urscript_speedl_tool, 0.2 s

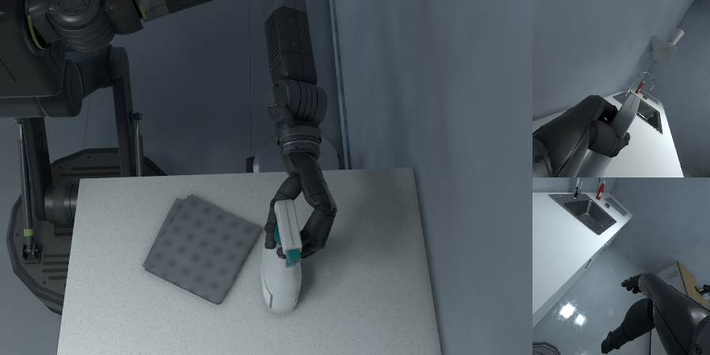R -543 677 404, 0 100 0, 2 0 -100, 96, tips 15 -12 123, 21 106 124, 4 106 125, -13 107 122, -28 104 102. L -6 826 335, -54 32 -77, -77 16 61, 6, tips 16 -35 123, 20 -57 124, 4 -56 124, -13 -60 121, -28 -58 108. Camera 1031, -3 88 47, 100 3 0

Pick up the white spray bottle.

speedl(in_tool([-0.002, -0.002, -0.001, 0.00, 0.00, 0.00]), a=5) # right
rq_move(0) # right
set_thumb([0.000, 0.000, 0.000]) # right
set_index([0.000, 0.000, 0.000]) # right
set_middle([0.000, 0.000, 0.000]) # right
set_ring([0.000, 0.000, 0.000]) # right
set_little([0.000, 0.000, 0.000]) # right
speedl(in_tool([-0.006, 0.007, 0.007, 0.00, 0.00, 0.00]), a=5) # left
rq_move(238) # left
set_thumb([-0.005, 0.067, 0.016]) # left
set_index([0.000, -0.041, 0.011]) # left
set_middle([0.000, -0.012, 0.006]) # left
set_ring([0.000, -0.020, 0.005]) # left
set_little([-0.003, -0.017, 0.004]) # left
